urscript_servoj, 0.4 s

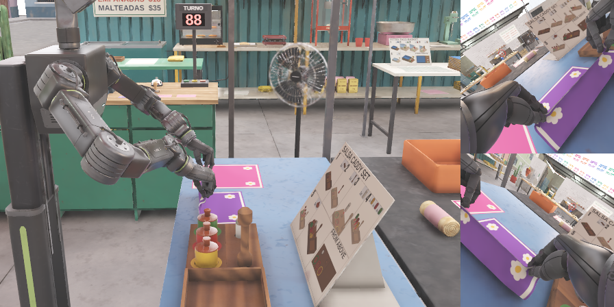R joints 53 54 -89 124 12 -56 82, 451 -110 92, 11 18 -98, 97 21 15, 0, tips 12 33 105, 20 39 105, 6 42 106, -9 36 47, -18 35 43. L joints 36 50 -70 124 13 -57 69, 447 96 88, 11 -21 -97, -96 24 -16, 0, tips 13 -33 106, 21 -39 105, 7 -42 107, -8 -36 47, -18 -35 43. Torso joints 819. Base. Camera 479 -1520 670, 3 95 -31, 100 -3 0
servoj([0.9316, 0.9353, -1.5464, 2.1713, 0.2094, -0.9702, 1.4280]) # right
rq_move(255) # right
set_thumb([0.012, 0.033, 0.105]) # right
set_index([0.020, 0.039, 0.105]) # right
set_middle([0.006, 0.042, 0.106]) # right
set_ring([-0.009, 0.036, 0.047]) # right
set_little([-0.018, 0.035, 0.043]) # right
servoj([0.6366, 0.8745, -1.2240, 2.1616, 0.2301, -0.9902, 1.2037]) # left
rq_move(255) # left
set_thumb([0.013, -0.033, 0.106]) # left
set_index([0.021, -0.039, 0.105]) # left
set_middle([0.007, -0.042, 0.107]) # left
set_ring([-0.008, -0.036, 0.047]) # left
set_little([-0.018, -0.035, 0.043]) # left
set_torso([0.819])
set_base([0.000, 0.000, 0.0000])

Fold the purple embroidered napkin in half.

servoj([1.1483, 0.7556, -1.5670, 1.7495, 0.9370, -0.8950, 1.0394]) # right
set_thumb([0.014, 0.049, 0.100]) # right
set_index([0.017, 0.033, 0.102]) # right
set_middle([0.005, 0.036, 0.103]) # right
servoj([0.8719, 0.7350, -1.2329, 1.7824, 0.8485, -1.0131, 0.8954]) # left
set_thumb([0.014, -0.050, 0.100]) # left
set_index([0.018, -0.033, 0.102]) # left
set_middle([0.004, -0.033, 0.102]) # left
set_ring([-0.008, -0.035, 0.047]) # left
